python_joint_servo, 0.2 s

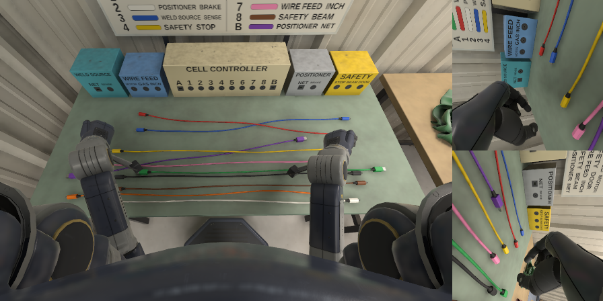R joints 8 -19 -4 127 -41 -62 -16, 356 -369 92, 0 -75 -66, 100 -3 4, 11, tips 15 28 125, 15 66 126, 6 43 74, -10 40 66, -22 40 59. L joints 8 -11 14 124 -13 -57 -40, 390 413 95, 10 71 -70, -99 10 -5, 11, tips 15 -28 124, 15 -66 126, 7 -43 74, -10 -40 66, -21 -39 59. Torso joints 620. Base. Head 0 63. Camera 94 0 620, 45 0 -89, 0 -100 0
right.servo_j([0.146, -0.339, -0.063, 2.224, -0.709, -1.080, -0.272])
right.gripper.move(0.011)
right.move_thumb(0.015, 0.028, 0.125)
right.move_index(0.015, 0.066, 0.126)
right.move_middle(0.006, 0.043, 0.074)
right.move_ring(-0.010, 0.040, 0.066)
right.move_little(-0.022, 0.040, 0.059)
left.servo_j([0.143, -0.192, 0.247, 2.165, -0.221, -1.002, -0.703])
left.gripper.move(0.011)
left.move_thumb(0.015, -0.028, 0.124)
left.move_index(0.015, -0.066, 0.126)
left.move_middle(0.007, -0.043, 0.074)
left.move_ring(-0.010, -0.040, 0.066)
left.move_little(-0.021, -0.039, 0.059)
torso.move(0.620)
base.move(0.000, 0.000, 0.000)
head.move(-0.001, 1.101)

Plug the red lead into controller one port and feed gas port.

right.servo_j([0.177, -0.181, 0.001, 2.148, -0.592, -1.108, -0.387])
right.gripper.move(0.012)
right.move_thumb(0.015, 0.029, 0.125)
right.move_ring(-0.010, 0.040, 0.065)
left.servo_j([0.081, -0.021, 0.166, 2.063, -0.359, -1.118, -0.629])
left.move_middle(0.007, -0.043, 0.073)
left.move_ring(-0.010, -0.040, 0.065)
